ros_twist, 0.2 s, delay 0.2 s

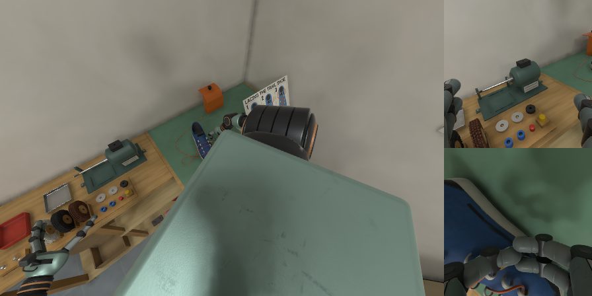R 389 -537 863, 42 14 -90, -89 -16 -44, 0, tips 0 -6 128, 12 3 130, -12 4 130. L 589 133 1075, 62 -76 -19, -78 -58 -20, 126, tips 0 75 145, 12 -74 147, -12 -74 147. Base. Head -62 57. Camera 85 -63 1649, 25 -48 -84, -89 -46 0

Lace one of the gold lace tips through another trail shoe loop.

right_twist: {linear: {x: -0.019, y: -0.029, z: -0.012}, angular: {x: 0.00, y: 0.00, z: 0.00}}
right_gripper: {position: 0.000}
right_thumb: {thumb_x: 0.000, thumb_y: 0.000, thumb_z: 0.000}
right_index: {index_x: 0.000, index_y: 0.000, index_z: 0.000}
right_middle: {middle_x: 0.000, middle_y: 0.000, middle_z: 0.000}
left_twist: {linear: {x: 0.000, y: 0.000, z: 0.000}, angular: {x: 0.00, y: 0.00, z: 0.00}}
left_gripper: {position: 0.126}
left_thumb: {thumb_x: 0.000, thumb_y: 0.000, thumb_z: 0.000}
left_index: {index_x: 0.000, index_y: 0.000, index_z: 0.000}
left_middle: {middle_x: 0.000, middle_y: 0.000, middle_z: 0.000}
cmd_vel: {linear: {x: 0.000, y: 0.000}, angular: {z: 0.00}}
head: {pan: 0.00, tilt: 0.00}
